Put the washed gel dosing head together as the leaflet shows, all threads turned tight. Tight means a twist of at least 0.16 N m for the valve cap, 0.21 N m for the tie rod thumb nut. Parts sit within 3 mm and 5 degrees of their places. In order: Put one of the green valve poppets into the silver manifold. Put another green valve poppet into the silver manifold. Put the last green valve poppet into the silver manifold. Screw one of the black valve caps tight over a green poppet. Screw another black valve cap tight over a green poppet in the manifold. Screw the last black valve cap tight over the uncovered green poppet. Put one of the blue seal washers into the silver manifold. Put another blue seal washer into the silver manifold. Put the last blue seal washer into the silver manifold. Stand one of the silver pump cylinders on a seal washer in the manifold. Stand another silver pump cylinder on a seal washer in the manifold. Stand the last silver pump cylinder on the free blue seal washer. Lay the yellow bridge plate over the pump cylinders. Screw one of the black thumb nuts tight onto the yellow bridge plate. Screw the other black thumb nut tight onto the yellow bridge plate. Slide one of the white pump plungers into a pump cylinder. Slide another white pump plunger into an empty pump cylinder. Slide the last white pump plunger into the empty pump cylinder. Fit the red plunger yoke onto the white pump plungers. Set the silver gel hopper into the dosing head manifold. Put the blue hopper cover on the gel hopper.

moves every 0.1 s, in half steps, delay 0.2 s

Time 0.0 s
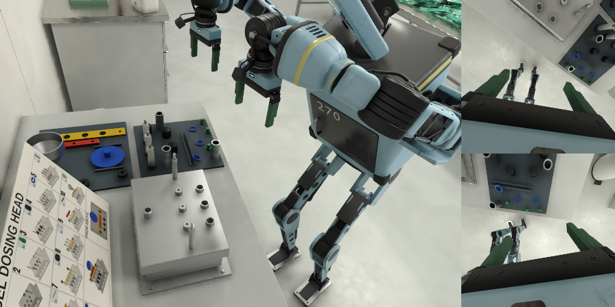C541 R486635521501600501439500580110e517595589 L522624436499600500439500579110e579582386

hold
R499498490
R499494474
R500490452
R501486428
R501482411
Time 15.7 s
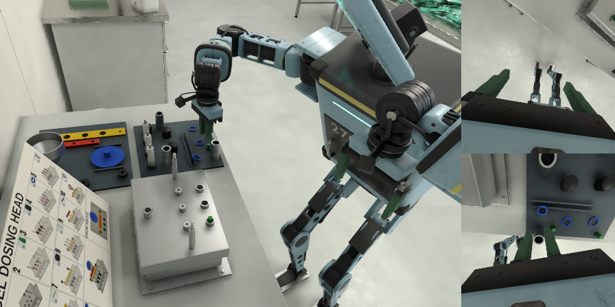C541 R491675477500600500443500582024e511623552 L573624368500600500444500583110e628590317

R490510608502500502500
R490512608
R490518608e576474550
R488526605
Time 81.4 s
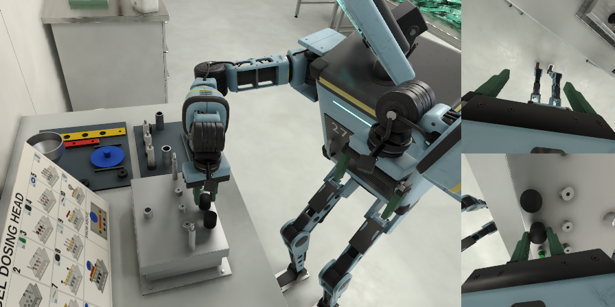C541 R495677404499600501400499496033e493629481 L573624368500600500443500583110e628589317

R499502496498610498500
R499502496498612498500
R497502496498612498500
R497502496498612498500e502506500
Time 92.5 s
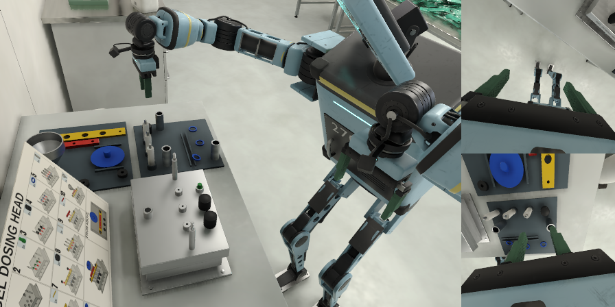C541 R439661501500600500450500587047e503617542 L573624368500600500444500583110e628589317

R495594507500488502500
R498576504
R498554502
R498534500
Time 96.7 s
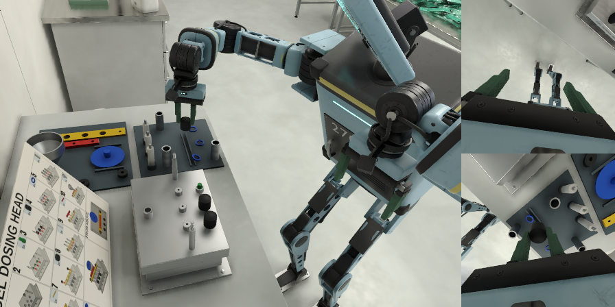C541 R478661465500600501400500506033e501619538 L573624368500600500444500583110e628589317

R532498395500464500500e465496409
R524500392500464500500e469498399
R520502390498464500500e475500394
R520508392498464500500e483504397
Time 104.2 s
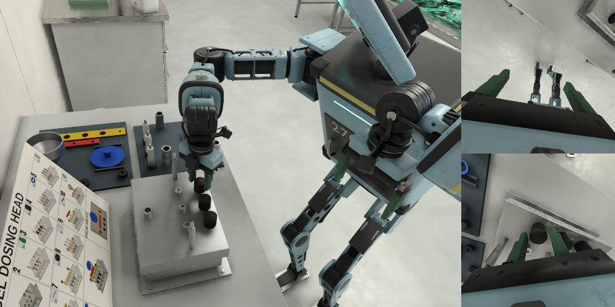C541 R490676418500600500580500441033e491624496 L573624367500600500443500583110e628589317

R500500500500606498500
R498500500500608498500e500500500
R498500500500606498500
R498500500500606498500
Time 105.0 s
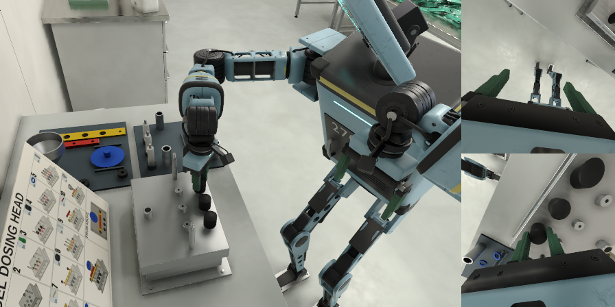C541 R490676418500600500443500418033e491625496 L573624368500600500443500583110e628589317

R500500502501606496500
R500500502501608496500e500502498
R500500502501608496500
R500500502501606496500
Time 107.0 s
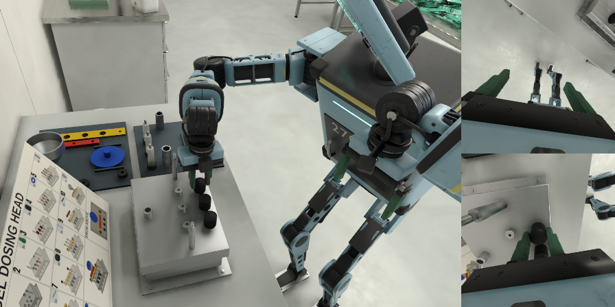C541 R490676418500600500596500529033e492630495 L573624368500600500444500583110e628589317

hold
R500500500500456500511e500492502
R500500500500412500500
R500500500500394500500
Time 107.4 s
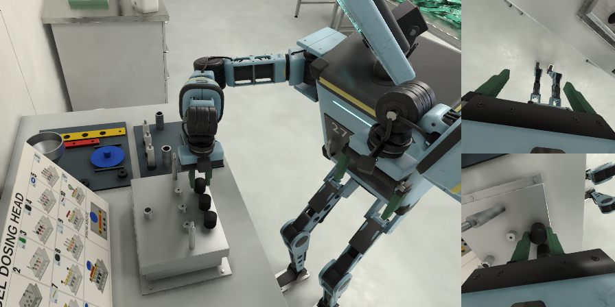C541 R490676418499600500592501540035e492630495 L573624368500600500444500583110e628589317

R500502500500396500500e498492502
R500500500500396500500
R500498500500394500500
R500498500500394502500
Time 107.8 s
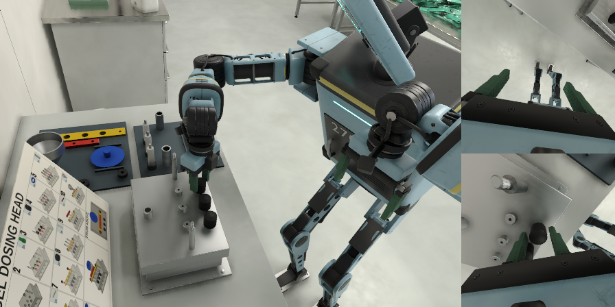C541 R490676418500600500537500593044e491628495 L573624367500600500443500583110e628589317

R500500500500394502500e500492502
R500500500500394500500
R500500500500394500500
R500502500500396500500
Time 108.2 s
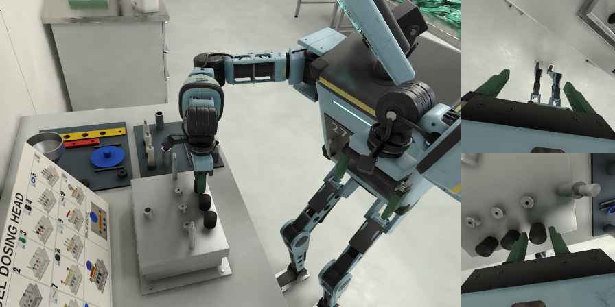C541 R490676418500600500451500587044e491627495 L573624368500600500444500583110e628589317

R500500500498394502500e498490500
R500500500498394502500
R500500500500394502500
R500500500500396500500
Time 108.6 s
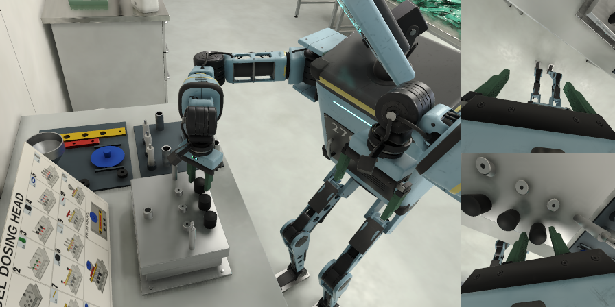C541 R490676418500600500407500536044e491626496 L573624367500600500443500583110e628589317

R500500500500394500500e500492500
R500500500500394502500
R500498500500394502500
R502502500500394502500
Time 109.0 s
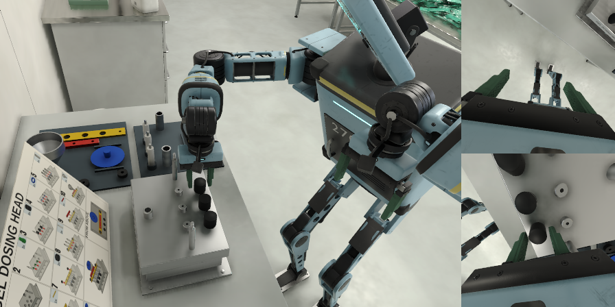C541 R490676418500600500413500452044e491625496 L573624368500600500444500583110e628589317

R500500498498394502500e499496504
R500500500498394500500
R500498500500394502500
R500500500500394502500e500494502
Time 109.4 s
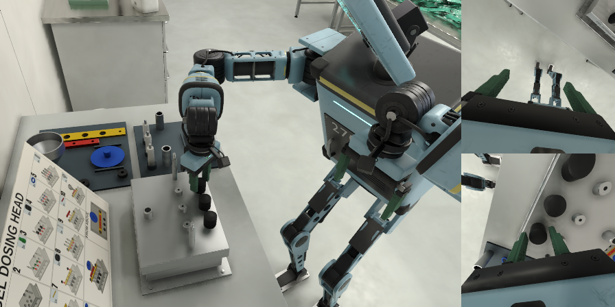C541 R490676418500600500463500407044e491625496 L573624368500600500444500583110e628589317

R500500500500394502500
R500500500500396502500
R500500500500394502500e500496502
R500500500500392500500
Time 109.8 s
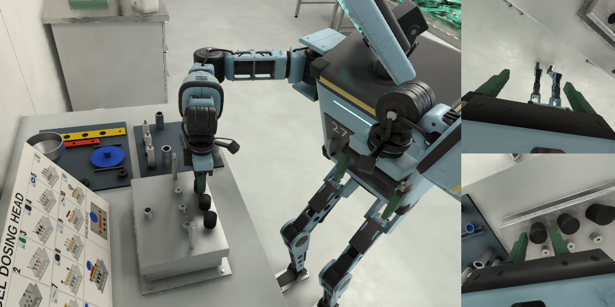C541 R490676418500600500539500408044e491624496 L573624367500600500443500583110e628589317

R500500500500408500480
R500500500500480500500
R500500500500560500500e500496502
R500500500500600500500
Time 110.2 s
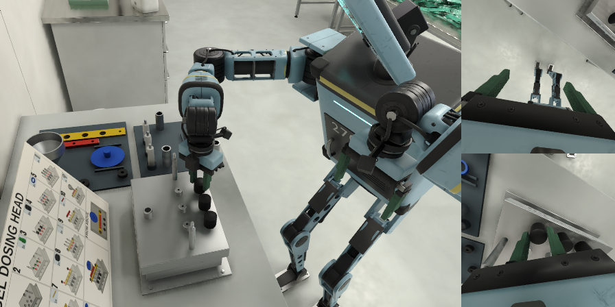C541 R490676418500600500581500441033e491624495 L573624367500600500443500583110e628589317

R500500500500606498500
R500500500500606498500
R500500500500606498500e500502502
R500500500500606498500
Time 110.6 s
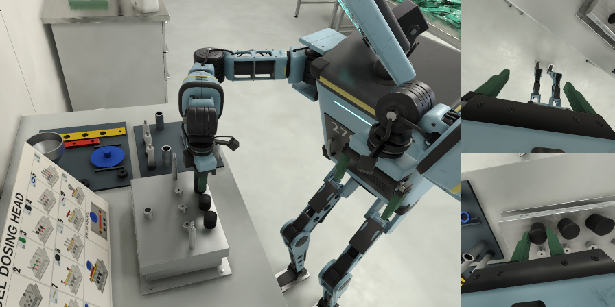C541 R490676418500600500508500400033e491624495 L573624367500600500444500583110e628589317

R500500500500608498500
R500500500500606498500e500502500
R500500500500604498500
R500500500501606496500
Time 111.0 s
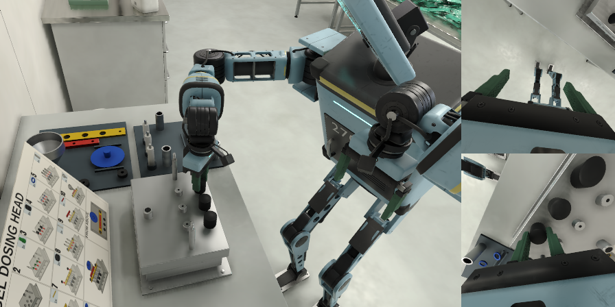C541 R490676418499600500443500418033e491625495 L573624367500600500443500583110e628589317

R500500500501608496500
R500500500501608496500e500500502
R500500500501604496500
R500500500501606496500
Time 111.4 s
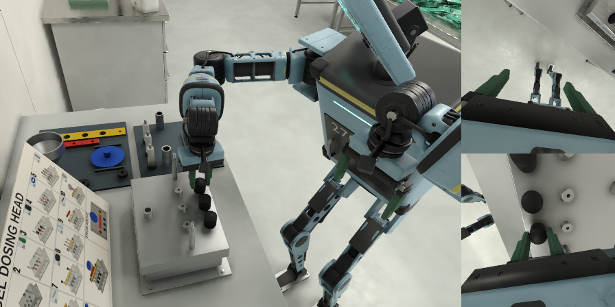C541 R490676418499600500402499482033e491626495 L573624368500600500444500583110e628589317

R500500500499606496500
R500500500499606496500e500500500
R500500500499606496500
R500500500499606496500
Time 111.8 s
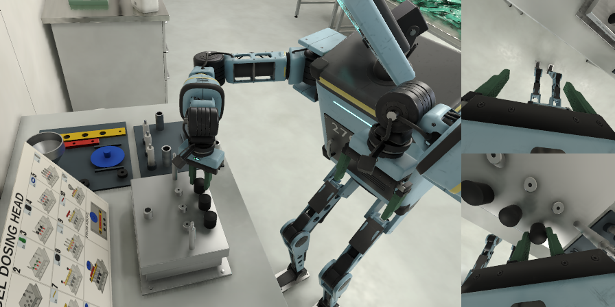C541 R490677418499600501424498565033e491626495 L573624367500600500443500583110e628589317

R500500500499606496500
R500500500498608498500
R500500500496606498500e501506508
R500500500496604498500
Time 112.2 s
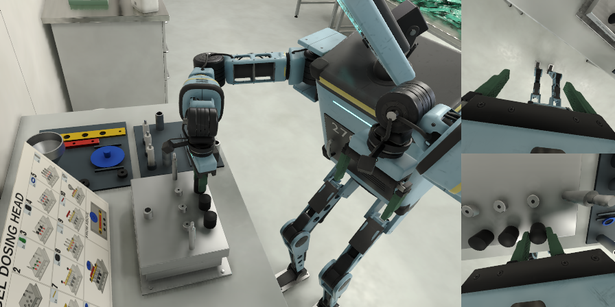C541 R490677418499600501492499600033e491628495 L573624367500600500444500583110e628589317

R500500500498606498500
R500500500498606500500e499504504
R500500502498606500500
R500500502498606500500
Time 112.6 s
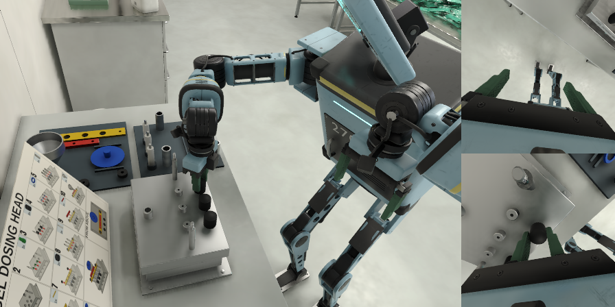C541 R490677418500600501557499582033e491629495 L573624367500600500444500583110e628589317

R500500502500598500500
R500500500500562500500
R500500500498524500500
hold
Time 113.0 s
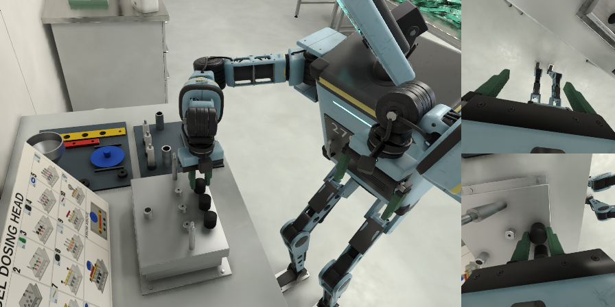C541 R490677418500600500595500531033e492631495 L573624367500600500443500582110e628589317

hold
R500500502500456500511e500490502
R500500502500412500500
R498500500498394502500
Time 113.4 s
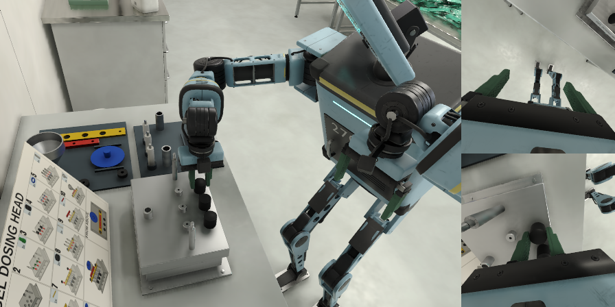C541 R490677418500600500592500540037e492630495 L573624367500600500444500583110e628589317

R500500500498394502500
R500498500500396500500e498490500
R500498500500394500500
R500500498500394502500
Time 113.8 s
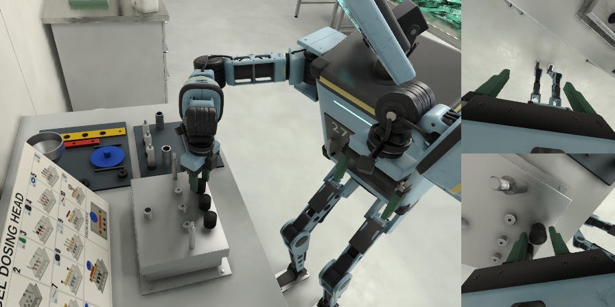C541 R490677418500600500537500593044e491629495 L573624368500600500444500583110e628589317

R500500498500394502500e500494502
R500500500500394500500
R500500500500396500500
R500502500500396502500e498490500
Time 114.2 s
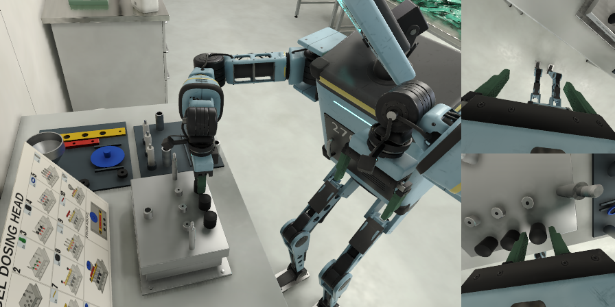C541 R490676418500600500460500591044e491627495 L573624368500600500443500582110e628589317

R500500500498394502500
R500498500500394500500
R502500500500396500500
R500500500500396502500
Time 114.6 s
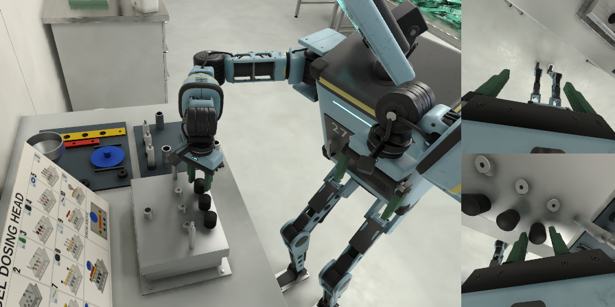C541 R490677418500600500407500536044e491626495 L573624368500600500444500583110e628589317

R500500500498394502500e500492502
R500500500500394502500
R500500500500392502500
R500500500500394500500
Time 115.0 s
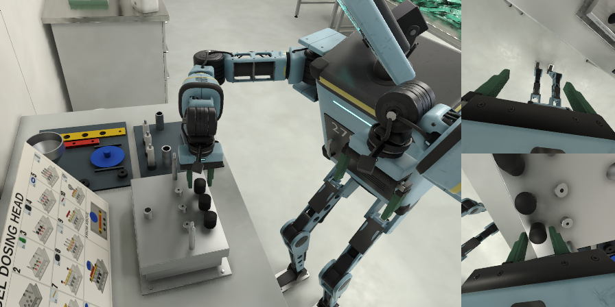C541 R490677418500600500408500460044e491625496 L573624368500600500444500583110e628589317

R500500500500396500500e498490498
R500500500500394502500
R500500500498394502500
R500498500498394502500
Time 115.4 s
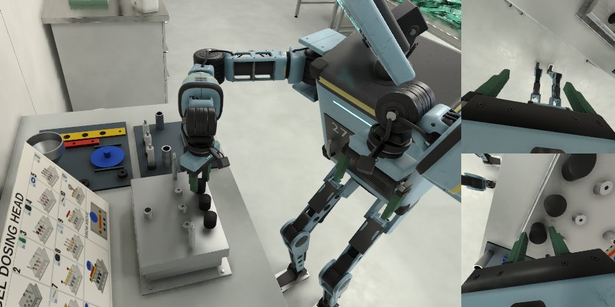C541 R490677418500600500473500404044e491624495 L573624367500600500443500583110e628589317

R500500500500396502500
R500500500500394502500e500492498
R500500500500394500500
R500500500500394500500
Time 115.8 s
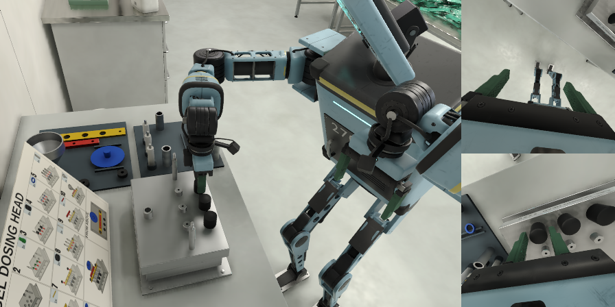C541 R490677418500600500549500413044e491624496 L573624368500600500444500583110e628589317

R500502500500408500480
R500500498500482500500e500498502
R500500500500562500500
R500500500500600500500
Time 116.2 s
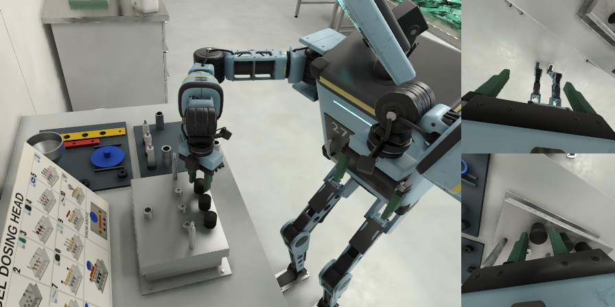C541 R490677418500600500576500435033e491624495 L573624368500600500444500583110e628589317

R500500500500606500500e500500500
R500500500500606498500
R500500500500608498500
R500500500500606498500
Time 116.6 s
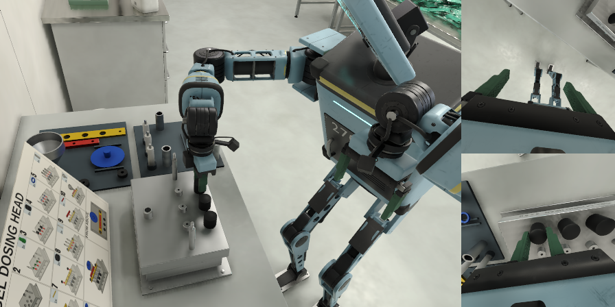C541 R490677418500600500517500401033e491624496 L573624367500600500443500583110e628589317

R500500500500606498500e500498500
R500500500500606498500
R500500500500608498500
R500500500500608498500
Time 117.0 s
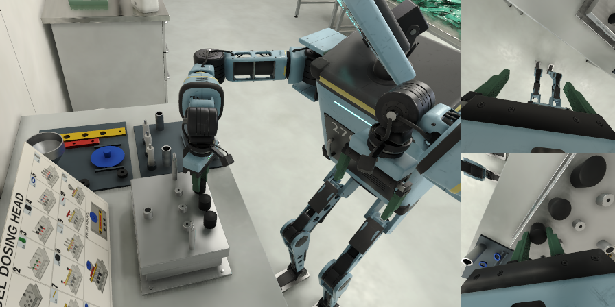C541 R490677418500600500443500418033e491625496 L573624368500600500443500583110e628589317

R500500502500606498500e500502500
R500500502501606496500
R500500502501606496500
R500500502501608496500
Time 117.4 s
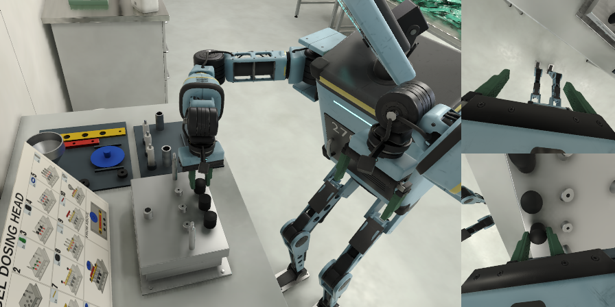C541 R490677418499600500401499483033e491626496 L573624367500600500443500583110e628589317

R500500502501606496500e500502500
R500500502501606496500
R500500502501606496500
R500500502501606496500e500502500
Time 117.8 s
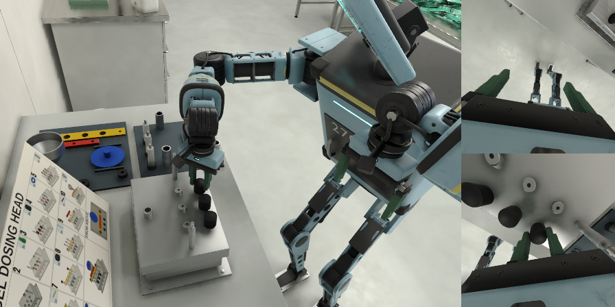C541 R490677418499600500419499559033e491627496 L573624367500600500443500582110e628589317

R500500500499608496500
R500500500499608496500
R500500502499606496500
R500500502498606498500e500502502
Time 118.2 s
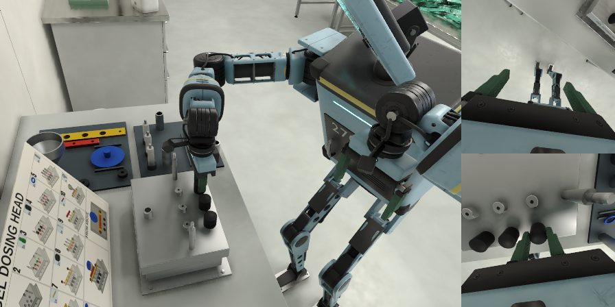C541 R490677418499600501485499599033e491628495 L573624367500600500444500583110e628589317

R500500500498604498500
R500500500498588498500
R500500500498572500500
R500500502500562500500
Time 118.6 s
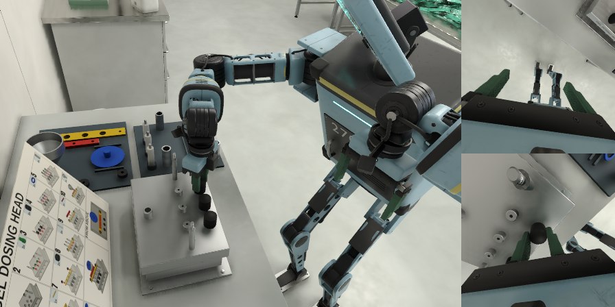C541 R490677418500600500555500583033e491629495 L573624367500600500444500583110e628589317

R500500502500556500500
R500500502500538500500
hold
R500498500
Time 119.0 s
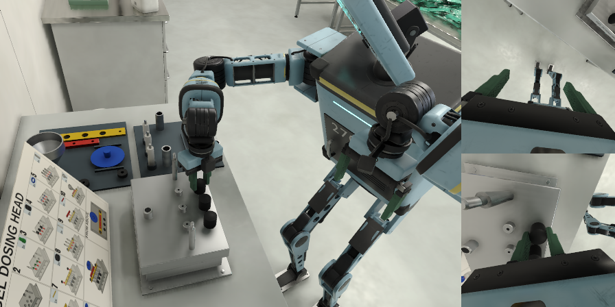C541 R490677418500600500582500558033e492630495 L573624367500600500444500583110e628589317

hold
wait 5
R500498500500504500511
hold
R500498500500502500500
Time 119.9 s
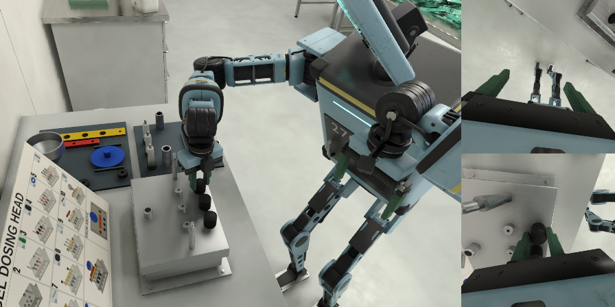C541 R490677418500600500583500556044e492630495 L573624368500600500444500583110e628589317

hold
R500490500
R500470502e498480502
R497458524e497474522
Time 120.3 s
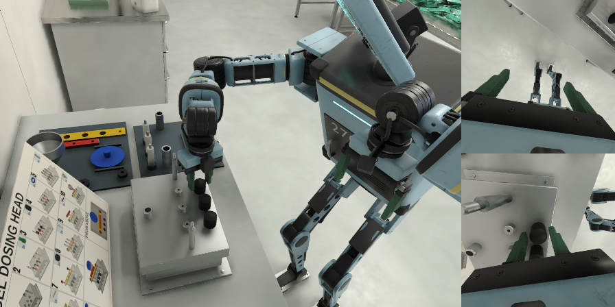C541 R490676418500600500583500556043e492630495 L573624367500600500444500583110e628589317

R492460561500502500500e499478558
R488476591500504500500
R487492605500504500500
R488506609500504500500
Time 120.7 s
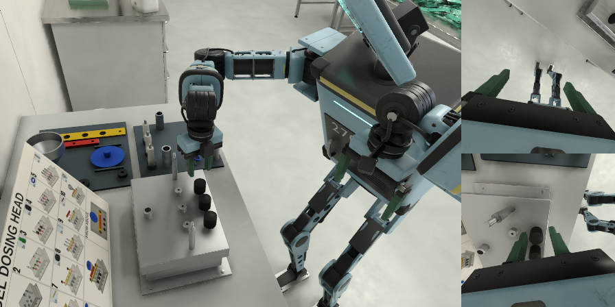C541 R489668429500600500584500555043e492626506 L573624367500600500443500583110e628589317

R488514609500504500500
R486518607500504498500
R484522609502504498500
R484522609502504500500
